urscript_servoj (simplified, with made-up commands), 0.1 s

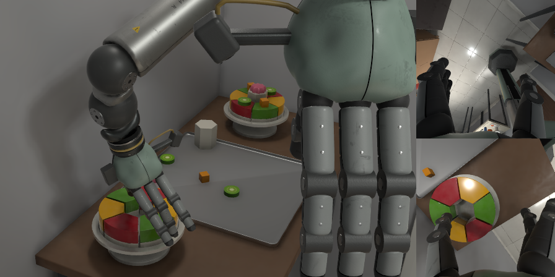R joints 86 7 -126 53 -74 22 15, 569 -175 123, -25 -15 -96, -52 85 1, 126, tips 0 -75 145, 23 102 129, 0 74 147, -23 102 129. L joints -10 137 23 117 -71 43 -132, 430 359 515, 0 0 -100, 0 -100 0, 126, tips 0 76 145, 23 -74 147, 0 -74 147, -23 -74 147. Torso joints 863. Base. Camera 542 699 741, -7 -88 -47, -100 6 4
right: servoj([1.4992, 0.1250, -2.1932, 0.9323, -1.2894, 0.3921, 0.2672])
right: rq_move(0)
right: set_thumb([0.000, -0.075, 0.145])
right: set_index([0.023, 0.102, 0.129])
right: set_middle([0.000, 0.074, 0.147])
right: set_ring([-0.023, 0.102, 0.129])
left: servoj([-0.1801, 2.3869, 0.4023, 2.0343, -1.2445, 0.7537, -2.2993])
left: rq_move(0)
left: set_thumb([0.000, 0.076, 0.145])
left: set_index([0.023, -0.074, 0.147])
left: set_middle([0.000, -0.074, 0.147])
left: set_ring([-0.023, -0.074, 0.147])
set_torso([0.863])
set_base([0.000, 0.000, 0.0000])

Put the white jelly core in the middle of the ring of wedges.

right: servoj([1.5087, 0.1700, -2.1854, 0.9881, -1.2793, 0.3660, 0.2635])
right: rq_move(14)
right: set_thumb([0.000, -0.068, 0.145])
right: set_index([0.023, 0.102, 0.130])
right: set_middle([0.000, 0.066, 0.147])
right: set_ring([-0.023, 0.102, 0.130])
left: servoj([-0.1802, 2.3875, 0.4035, 2.0352, -1.2445, 0.7541, -2.2976])
set_base([0.000, 0.000, -0.0001])
